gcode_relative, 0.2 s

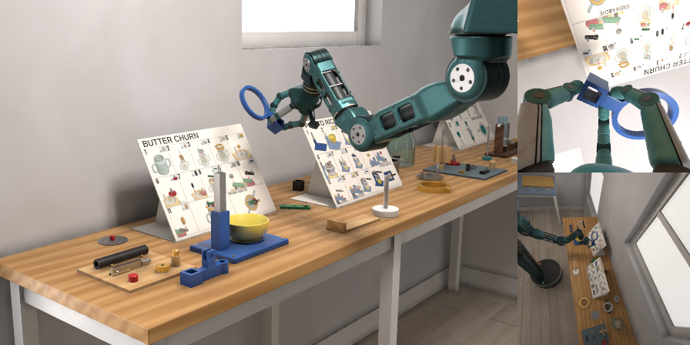R 718 -224 303, 84 -2 -55, 43 65 63, 39, tips 0 -43 152, 18 10 152, -17 10 152. Base. Camera -292 1506 567, 51 -83 -21, -85 -52 0

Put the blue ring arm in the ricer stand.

G91 G1 X23.5 Y18.5 Z36.3 A7.3 B-6.3 C-5.6 S24.1
M100 (index) 0.0 1.0 0.9
